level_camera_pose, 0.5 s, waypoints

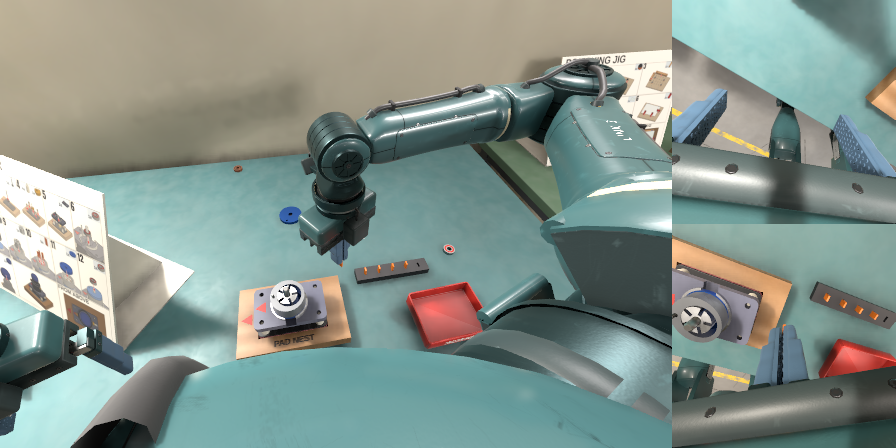R 6 383 275, 1 100 1, 72 -2 69, 2. L -318 373 71, 0 100 -1, 87 0 50, 110. Base. Head -30 48. Camera 527, 0 74 67, 100 0 0
R501596319501600501572498569002 L421593268500600499587500550110 B500500500 E500500

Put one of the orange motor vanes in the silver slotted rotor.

R476593309501600501546499589000
